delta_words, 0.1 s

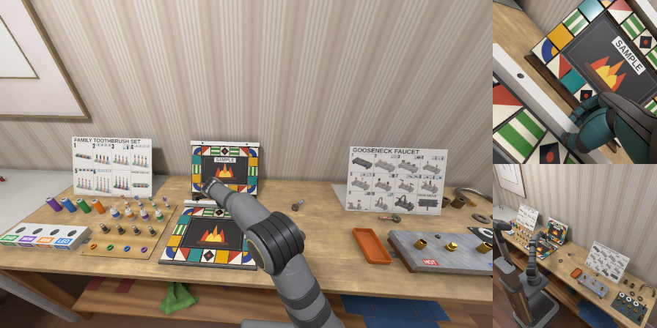R -120 572 534, 0 100 0, 7 0 100, 16, tips 12 25 104, 18 53 105, 3 54 105. Base. Camera 615, 0 55 83, 100 0 0

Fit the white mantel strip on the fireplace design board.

R down 6 cw 1 close 14t501508498i500496499m500497499 B500500500
